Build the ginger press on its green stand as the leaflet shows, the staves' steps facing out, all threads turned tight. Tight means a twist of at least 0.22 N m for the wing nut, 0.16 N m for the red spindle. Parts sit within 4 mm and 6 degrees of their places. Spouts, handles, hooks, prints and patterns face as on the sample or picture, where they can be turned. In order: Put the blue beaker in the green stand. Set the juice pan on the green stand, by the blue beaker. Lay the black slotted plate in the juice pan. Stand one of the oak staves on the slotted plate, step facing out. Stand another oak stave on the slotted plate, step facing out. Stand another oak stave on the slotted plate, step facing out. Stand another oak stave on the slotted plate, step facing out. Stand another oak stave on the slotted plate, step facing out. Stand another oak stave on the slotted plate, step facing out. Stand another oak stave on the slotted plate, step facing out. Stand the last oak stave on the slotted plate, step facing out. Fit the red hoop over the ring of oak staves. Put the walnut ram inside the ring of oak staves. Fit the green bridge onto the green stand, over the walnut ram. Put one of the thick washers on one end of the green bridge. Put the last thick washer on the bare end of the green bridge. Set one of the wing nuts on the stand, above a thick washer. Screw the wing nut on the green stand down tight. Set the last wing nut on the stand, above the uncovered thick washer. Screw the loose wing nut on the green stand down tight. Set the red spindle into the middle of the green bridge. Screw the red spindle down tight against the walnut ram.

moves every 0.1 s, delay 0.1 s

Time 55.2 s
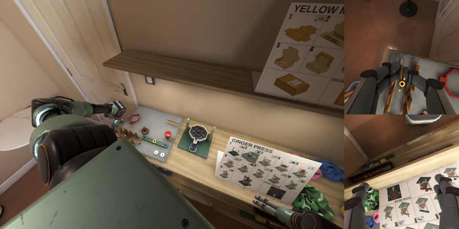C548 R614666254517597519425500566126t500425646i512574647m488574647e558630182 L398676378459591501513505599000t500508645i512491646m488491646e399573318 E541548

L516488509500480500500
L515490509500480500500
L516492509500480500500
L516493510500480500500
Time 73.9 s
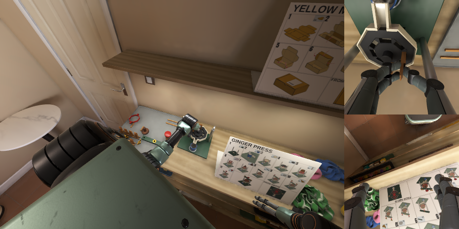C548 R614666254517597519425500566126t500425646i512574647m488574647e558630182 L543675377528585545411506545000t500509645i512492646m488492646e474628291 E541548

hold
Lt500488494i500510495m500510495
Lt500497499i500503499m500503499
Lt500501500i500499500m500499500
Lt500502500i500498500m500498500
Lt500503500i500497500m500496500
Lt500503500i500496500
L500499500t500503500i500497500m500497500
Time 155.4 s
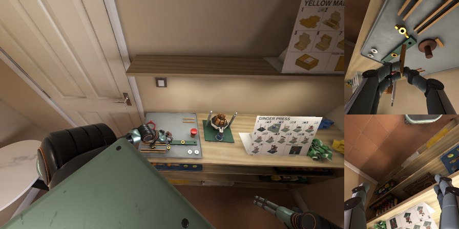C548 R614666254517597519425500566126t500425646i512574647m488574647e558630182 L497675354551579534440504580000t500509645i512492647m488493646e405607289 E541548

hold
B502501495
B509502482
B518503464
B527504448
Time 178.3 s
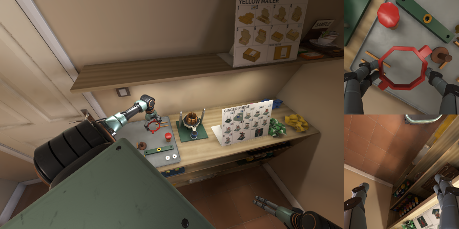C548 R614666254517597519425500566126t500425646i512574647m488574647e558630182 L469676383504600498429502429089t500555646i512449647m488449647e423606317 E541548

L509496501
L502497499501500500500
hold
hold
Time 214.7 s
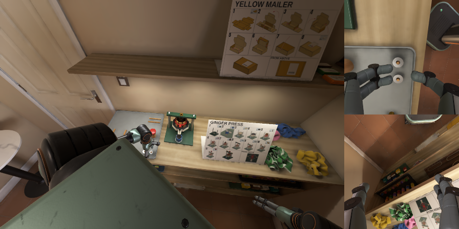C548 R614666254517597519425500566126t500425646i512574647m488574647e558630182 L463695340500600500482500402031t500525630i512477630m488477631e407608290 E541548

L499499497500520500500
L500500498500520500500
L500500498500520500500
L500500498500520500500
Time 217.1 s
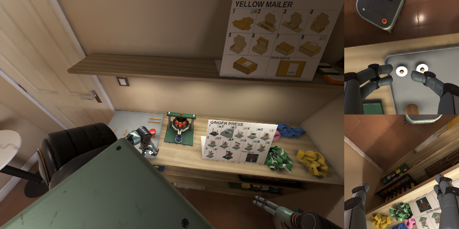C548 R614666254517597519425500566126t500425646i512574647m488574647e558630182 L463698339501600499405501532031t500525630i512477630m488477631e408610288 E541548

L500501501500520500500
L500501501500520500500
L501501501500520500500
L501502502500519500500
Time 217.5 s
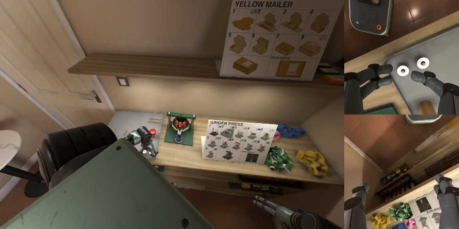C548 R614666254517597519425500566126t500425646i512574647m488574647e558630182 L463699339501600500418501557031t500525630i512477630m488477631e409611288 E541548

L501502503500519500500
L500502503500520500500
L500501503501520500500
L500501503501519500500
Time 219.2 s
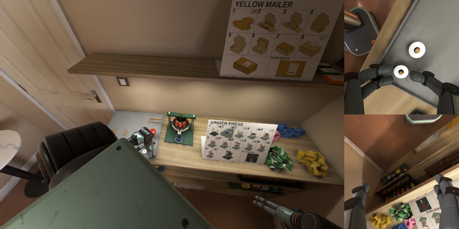C548 R614666254517597519425500566126t500425646i512574647m488574647e558630182 L464706343500600499460501591025t500522630i512479630m488479631e416616288 E541548

Lt500501500i500505500m500505500
Lt500501499i500501500m500501500
Lt500499498i500501499m500501499
Lt500495497i500501498m500501498
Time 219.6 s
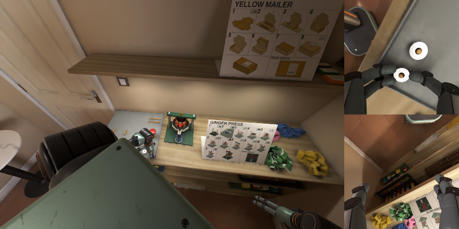C548 R614666254517597519425500566126t500425646i512574647m488574647e558630182 L464708343500600499460501591021t500521630i512483631m488483631e417617287 E541548

Lm500502498
L499498498t500495498i500503499m500504498
L499492498t500496499m500504499
L499484499501500500500i500504500
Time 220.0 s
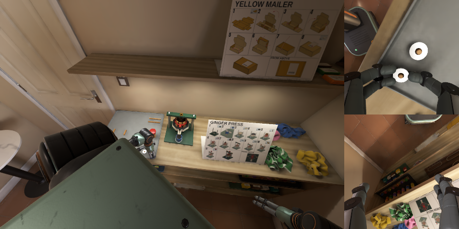C548 R614666254517597519425500566126t500425646i512574647m488574647e558630182 L464708342500600499460501591019t500519628i512483630m488483630e417617287 E541548

L500477500i500504499
L501472499t500496499m500504499
L505465499500496500500
L511461500500492500500
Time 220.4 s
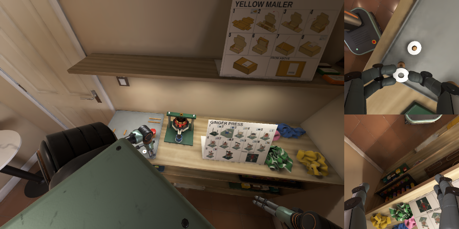C548 R614666254517597519425500566126t500425646i512574647m488574647e558630182 L464698343500600500459500591019t500519629i512483630m488483630e412613289 E541548

L519461502500487500500
L524465504500483500500
L527470507499480500500
L526476508499480500500
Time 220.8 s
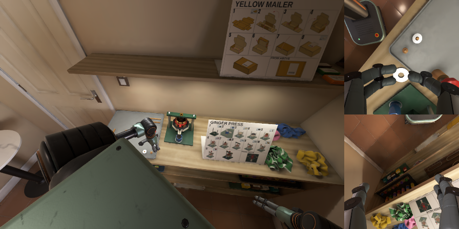C548 R614666254517597519425500566126t500425646i512574647m488574647e558630182 L472683344500600500441500581019t500519629i512483630m488484631e410609295 E541548

L524482509500481500500
L523483510500480500500
L521485510500480500500
L521485511500480500500
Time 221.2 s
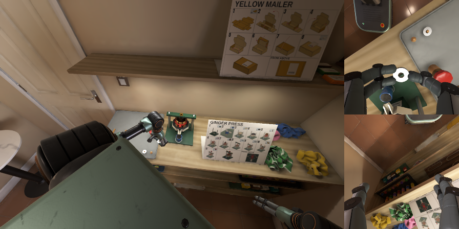C548 R614666254517597519425500566126t500425646i512574647m488574647e558630182 L482676348500600499421501561019t500519629i512483630m488484631e419615297 E541548

L521487511501481500500
L520487512501481500500
L520488512500480500500
L520487512500480500500
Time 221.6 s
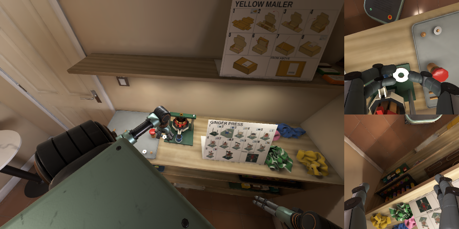C548 R614666254517597519425500566126t500425646i512574647m488574647e558630182 L490671354500600500407500537019t500519629i512483630m488484631e430620300 E541548

L520488512500480500500
L519489512501481500500
L519489513501481499500
L519488513500481499500
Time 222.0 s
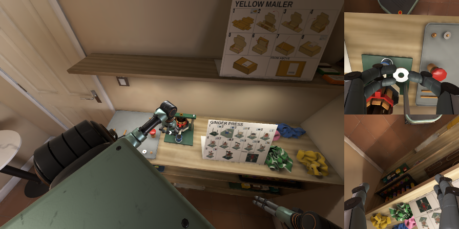C548 R614666254517597519425500566126t500425646i512574647m488574647e558630182 L499666359500600500400500510019t500519629i512483630m488484631e442623303 E541548

L519488513500480500500
L520489513500480500500
L520490513501480500500
L520489513501481500500
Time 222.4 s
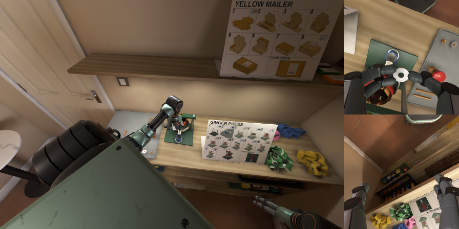C548 R614666254517597519425500566126t500425646i512574647m488574647e558630182 L507662365501600500402501481019t500519629i512483630m488484631e453623307 E541548

L520489514500481500500
L521489515500480500500
L521490515500480500500
L521490515501481500500
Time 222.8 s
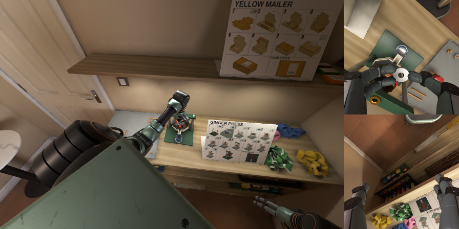C548 R614666254517597519425500566126t500425646i512574647m488574647e558630182 L516658371500600500411500455019t500519629i512483630m488484631e464621312 E541548

L523489516501481499500
L524489517501480499500
L527490520500480500500
L529491522500480500500
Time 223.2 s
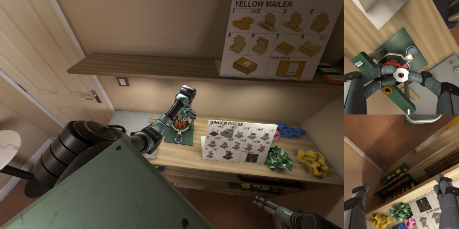C548 R614666254517597519425500566126t500425646i512574647m488574647e557630182 L525654378500600501427501432019t500519629i512483630m488484631e476617316 E541548

L530493523500481500500
L529496522501483500500
L524500518501486500500
R499499499 L519503514501489499500
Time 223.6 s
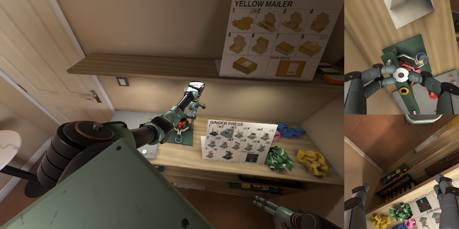C548 R614666254517597519425500566126t500425646i512574647m488574647e557630181 L537653388500600501447500415019t500519629i512483630m488484631e489607323 E541548

L510507508501494499500
L504508503501497499500
hold
L499501499
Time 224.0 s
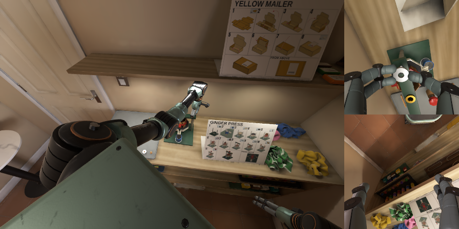C548 R614666254517597519425500566126t500425646i512574647m488574647e557630181 L542656391500600501455501411019t500519629i512483630m488484631e494600326 E541548

hold
hold
hold
L499501499
L498503499
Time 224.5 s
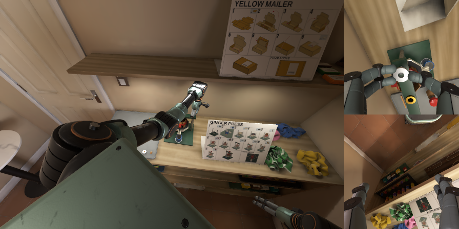C548 R614666254517597519425500566126t500425646i512574647m488574647e557630181 L542656391500600501455501411019t500519629i512483630m488484631e494601326 E541548

L498505499
L499505499
L499505499i500504498m500505497
L500504499
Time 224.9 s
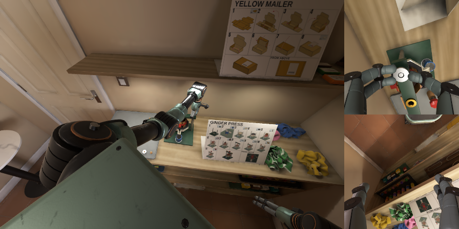C548 R614666254517597519425500566126t500425646i512574647m488574647e557630181 L542659391500600501455501411019t500519629i512483630m488484630e494601326 E541548

L499505499
L499504499
L499503499
hold
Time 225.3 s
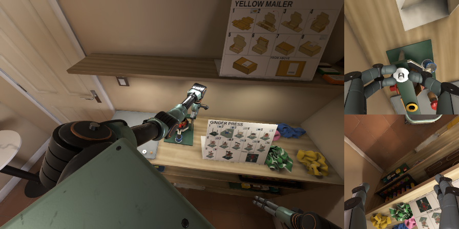C548 R614666254517597519425500566126t500425646i512574647m488574647e557630181 L541661391500600501455501411019t500519629i512484630m488484630e494601326 E541548

hold
Lm500503499
Lt500498500i500502500m500501500
Lt500501500i500499500m500499500
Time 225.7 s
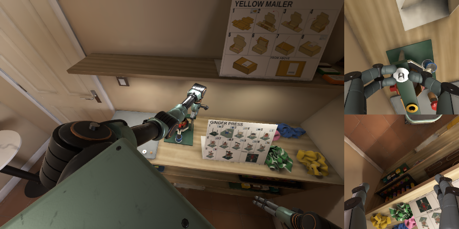C548 R614666254517597519425500566126t500425646i512574647m488574647e557630182 L542661391500600501455501411019t500519629i512483630m488484630e494601326 E541548

Lt500502500i500498500m500498500
Lt500503500i500497500m500497500
Lt500504500i500496499m500496499
Lt500507501i500494500m500494500
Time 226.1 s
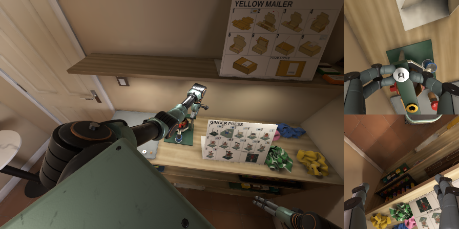C548 R614666254517597519425500566126t500425646i512574647m488574647e557630181 L542661391500600501455501411023t500521629i512481630m488481630e494601326 E541548

Lt500507501
Lt500506501m500496501
Lt500501500
Lt500498499
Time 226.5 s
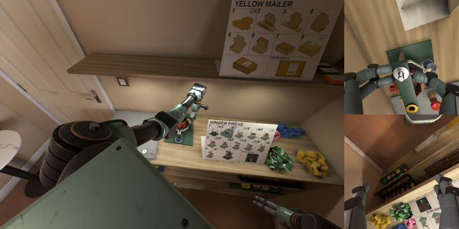C548 R614666254517597519425500566126t500425646i512574647m488574647e557630181 L542661391500600501455501411036t500529630i512476630m488476630e494601326 E541548

L499493499
L499486498t500499500i500498501m500498500
L497480496500499500500t500502500i500496500m500496500
L495478492500498500500m500497500
L489483484499494500500
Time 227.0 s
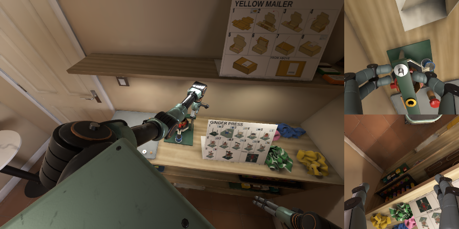C548 R614666254517597519425500566126t500425646i512574647m488574647e557630181 L541657391500600501455501411036t500527629i512474631m488474631e494601326 E541548

L483490474499491500500t500501500i500499500
L477500464500487501500
L473508457500485501500
L469514455499483500500
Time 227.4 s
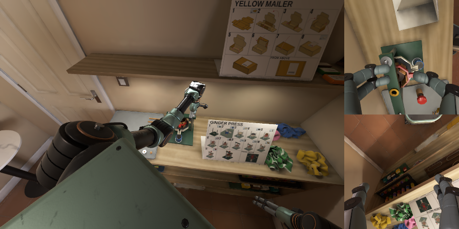C548 R614666254517597519425500566126t500425646i512574647m488574647e557630181 L535652381500600501466501406040t500529629i512472630m488472631e487611319 E541548

L466516457499482500500
L463518462500481500500
L460519466500481500500
L457520470499481500500
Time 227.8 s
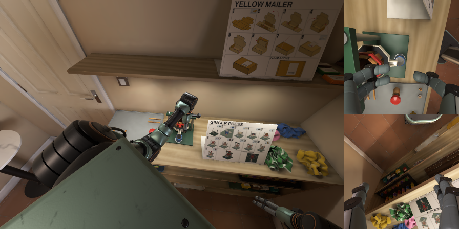C548 R614666254517597519425500566126t500425646i512574647m488574647e557630182 L522659364500600501491501400040t500529629i512472630m488472631e472624306 E541548

L457519474499481500500
L455520476499480500500
L453520479500480500500
L453519482500480500500
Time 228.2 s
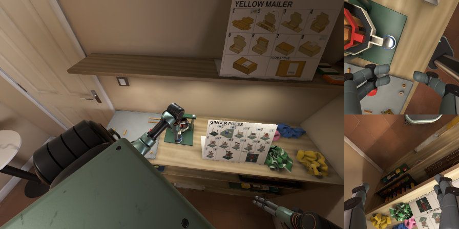C548 R614666254517597519425500566126t500425646i512574647m488574647e558630182 L504668353500600501519501402040t500529629i512472630m488472631e450627297 E541548

L453519484499480500500
L452521485499480500500
L452521486500481500500
L452522488500481500500
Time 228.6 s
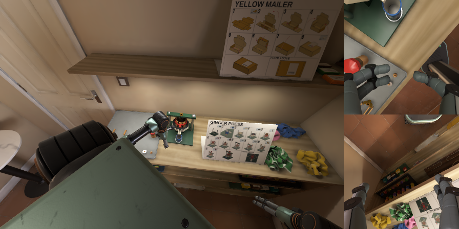C548 R614666254517597519425500566126t500425646i512574647m488574647e558630182 L485676346499600500546501411040t500529629i512472630m488472631e425619295 E541548

L451523491500480499500
L452525496500481499500
L452528499500482500500
L459531501500484500500
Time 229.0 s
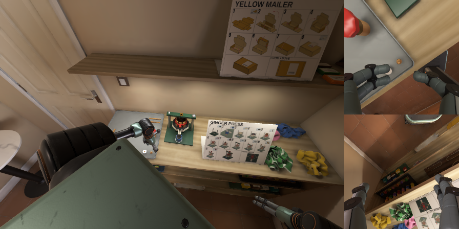C548 R614666254517597519425500566126t500425646i512574647m488574647e558630182 L465686343500600500568500427040t500529629i512472630m488472631e405604296 E541548

L471532502500488500500
L482529501500493500500
L493521499
L498512499
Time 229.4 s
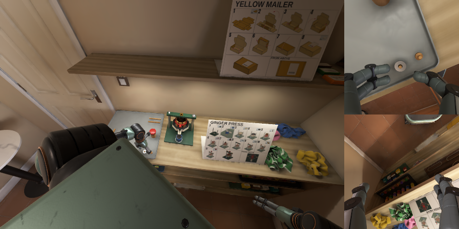C548 R614666254517597519425500566126t500425646i512574647m488574647e558630182 L452699344500600499580500440040t500529629i512472630m488472631e403603294 E541548

hold
hold
hold
L500505498
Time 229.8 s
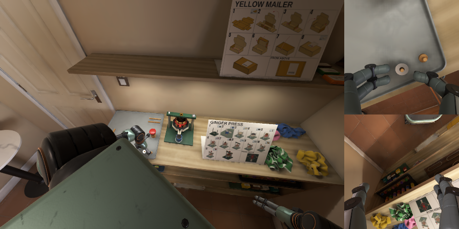C548 R614666254517597519425500566126t500425646i512574647m488574647e558630182 L451703344500600500580500440040t500529629i512472630m488472631e405605292 E541548

L501511497500499500500t500495500i500504500m500504500
L501514498t500494500i500505500m500505500
L500512499m500505500
L500507499i500505500m500505500
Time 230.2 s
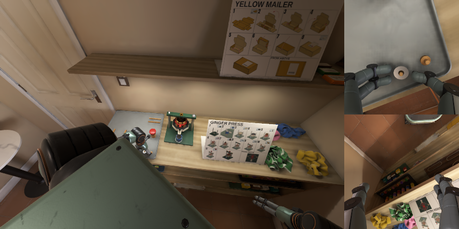C548 R614666254517597519425500566126t500425646i512574647m488574647e558630182 L451707343500600500581500441032t500525629i512475630m488476631e408608291 E541548

Li500505500m500505500
Lt500498500i500505500m500505500
Lt500498500i500505500m500505500
Lt500497500i500505500m500505500
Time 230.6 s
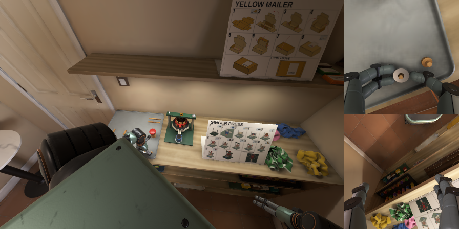C548 R614666254517597519425500566126t500425646i512574647m488574647e558630182 L452709343500600500581500441025t500522630i512481630m488481631e409610290 E541548

Lt500496500i500505500m500505500
Lt500500499i500499500m500501500
Lt500498498i500501499m500501499
L500498499t500497497i500502498m500502498
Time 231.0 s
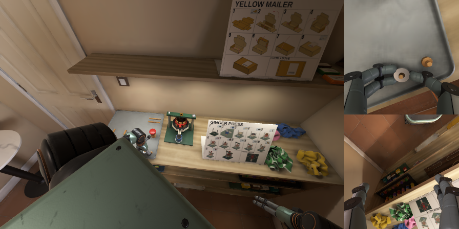C548 R614666254517597519425500566126t500425646i512574647m488574647e558630182 L451708343500600500581500441021t500522630i512483631m488484631e409610290 E541548

L500492499t500495498i500504498m500503498
L500484499
L500478499t500495499i500505499m500505498
L500473499
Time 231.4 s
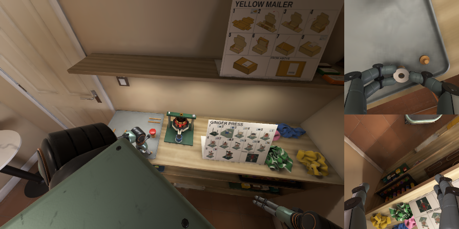C548 R614666254517597519425500566126t500425646i512574647m488574647e558630182 L451704343500600500581500441019t500520629i512483630m488484630e407608291 E541548

L502467500501501500500
L506462501500503500500
L515459505500506500500
L524457511500509500500
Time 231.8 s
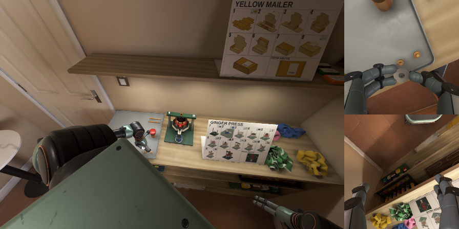C548 R614666254517597519425500566126t500425646i512574647m488574647e558630182 L453691344500600500579501439019t500520629i512484630m488485630e400597298 E541548

L533463518500513500500
L539469523499516500500
L539472525499517500500
L537471528500519500500
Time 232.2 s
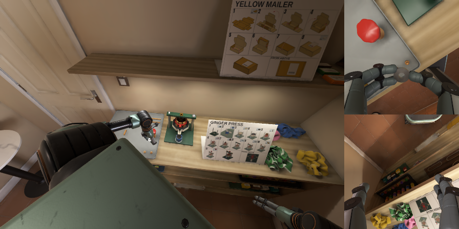C548 R614666254517597519425500566126t500425646i512574647m488574647e558630182 L467676352500600500566500425019t500520629i512484630m488485630e404597305 E541548

L532471529500519500500
L531471529500519500500
L528471530501519500500
L526472530501518500500
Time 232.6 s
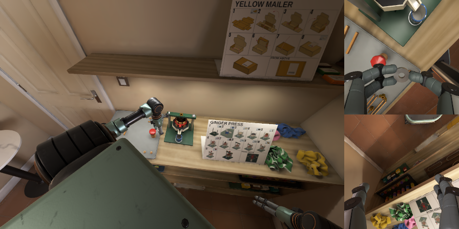C548 R614666254517597519425500566126t500425646i512574647m488574647e558630182 L481665365500600499543500410019t500520629i512484630m488485630e420609311 E541548

L525474532500519500500
L523477533500519500500
L520482535500519500500
L517486536501519500500
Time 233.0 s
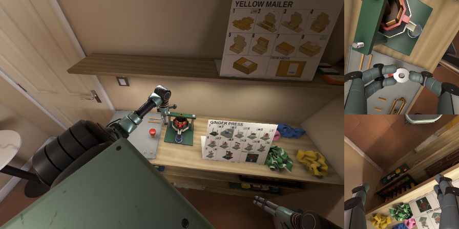C548 R614666254517597519425500566126t500425646i512574647m488574647e558630182 L491655379500600499517499402019t500520629i512484630m488485630e437612319 E541548

L512493535501518500500
L508498534501517500500
L505503528501514500500
L504505520501510500500
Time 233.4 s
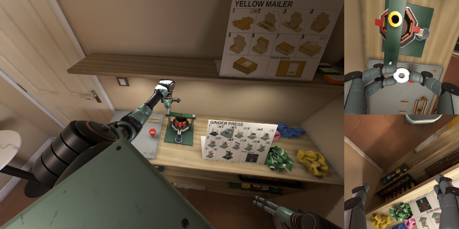C548 R614666254517597519425500566126t500425646i512574647m488574647e557630182 L495653393500600499492499400019t500520629i512484630m488485630e452610327 E541548

L502506512501506500500
L501506505501503500500
L500504501
hold
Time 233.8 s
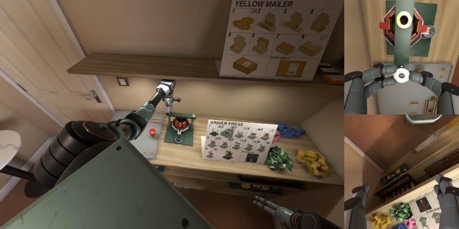C548 R614666254517597519425500566126t500425646i512574647m488574647e557630181 L496656398500600500484500401019t500520629i512484630m488485630e458608329 E541548

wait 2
L500500498
L500502498i500505497m500504499
L500504498
L499505498
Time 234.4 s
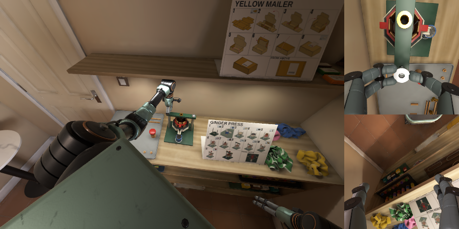C548 R614666254517597519425500566126t500425646i512574647m488574647e558630181 L497657399500600500485500401019t500520629i512484630m488485630e458608329 E541548

L499505498
L500505499
L500505499
L500505499
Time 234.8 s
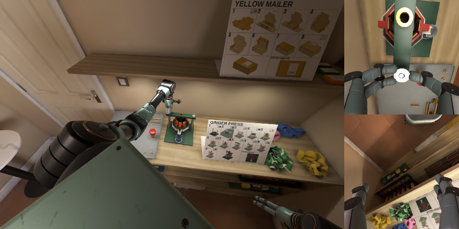C548 R614666254517597519425500566126t500425646i512574647m488574647e558630182 L496659398500600500485500401019t500520629i512485630m488485631e458608329 E541548

L500504498
L500502498
hold
hold
